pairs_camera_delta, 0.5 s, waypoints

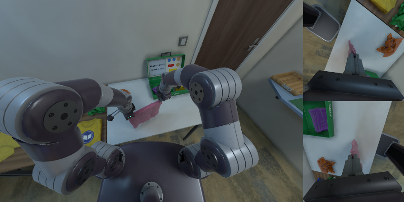R 67 -10 702, -8 46 89, 49 79 -36, 4. L -142 91 629, -8 45 89, -49 -79 35, 4. Base. Head 0 54. Camera 840, 0 -58 -81

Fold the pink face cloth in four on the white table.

R: position x=-15 y=-6 z=+38 rotation rx=+0.9 ry=-0.4 rz=+0.3 grip=+1 | L: position x=-15 y=-5 z=+38 rotation rx=+1.3 ry=-0.7 rz=+0.5 grip=+1 | head pan=-0.1 tilt=+0.0
